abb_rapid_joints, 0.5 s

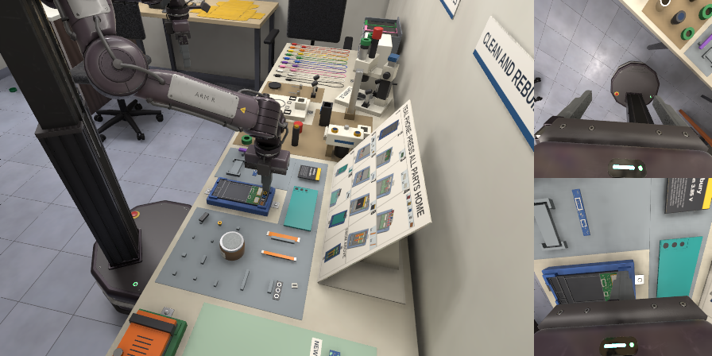R joints 7 29 -15 64 -51 -51 -1, 406 -332 39, 0 0 -100, 85 -53 0, 0. L joints -32 12 -18 130 1 -97 20, 267 150 236, 0 0 -100, 0 -100 0, 110. Torso joints 945. Base. Camera 200 -932 652, 24 70 -68, 95 -30 2
T_ROB_R: MoveAbsJ [6.7,28.8,-14.6,63.5,-51.2,-51.1,-0.8], vmax, fine, tool0;
T_ROB_R: g_MoveTo 0.0;
T_ROB_L: MoveAbsJ [-31.5,11.6,-18.0,130.1,0.9,-96.8,20.5], vmax, fine, tool0;
T_ROB_L: g_MoveTo 110.0;
Set_torso [945.4];
Set_base [0.0,0.0,0.0];

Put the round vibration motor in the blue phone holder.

T_ROB_R: MoveAbsJ [-9.1,34.9,-7.1,78.2,-54.0,-48.1,2.6], vmax, fine, tool0;
T_ROB_R: g_MoveTo 20.0;
T_ROB_L: MoveAbsJ [-31.8,11.8,-18.1,130.4,0.9,-96.7,20.7], vmax, fine, tool0;
Set_base [0.2,-0.1,0.0];
